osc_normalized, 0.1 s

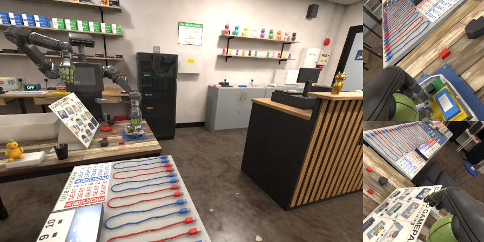R 424 -44 1107, 0 0 -100, 100 0 0, 96, tips 15 -12 123, 21 106 124, 4 106 125, -13 107 122, -28 104 102. L 597 309 805, -1 0 -100, -99 13 1, 2, tips 14 -35 124, 16 -60 125, 6 -44 73, -10 -40 65, -21 -39 59. Base. Camera 1747 137 1244, -86 40 -32, 41 91 4

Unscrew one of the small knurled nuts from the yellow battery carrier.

[0.000, 0.000, 0.000, 0.000, 0.000, 0.000, -1.00, 0.000, 0.000, 0.000, 0.000, 0.000, 0.000, 0.000, 0.000, 0.000, 0.000, 0.000, 0.000, 0.000, 0.000, 0.000, -0.005, 0.002, -0.002, 0.006, -0.005, 0.313, 1.00, -0.001, -0.036, -0.014, 0.004, 0.037, -0.013, 0.001, 0.001, -0.017, 0.005, 0.000, -0.013, -0.006, -0.003, -0.013, 0.000, 0.000, 0.000]
